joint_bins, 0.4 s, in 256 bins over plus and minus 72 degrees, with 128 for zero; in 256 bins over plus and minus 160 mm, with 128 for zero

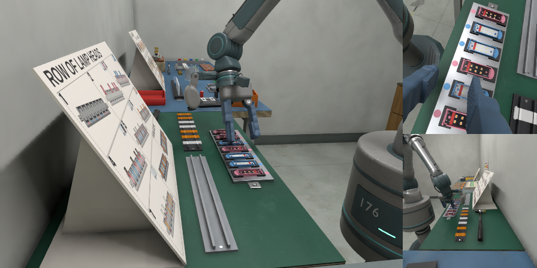R joints 48 34 108 28 60 38, 407 -268 29, 11 49 -86, 97 -25 -2, 49. Torso joints 77. Base. Camera 783 357 310, -39 -85 -35, -91 40 2

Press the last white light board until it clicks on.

128 125 127 127 131 130 138 128 128 128 128
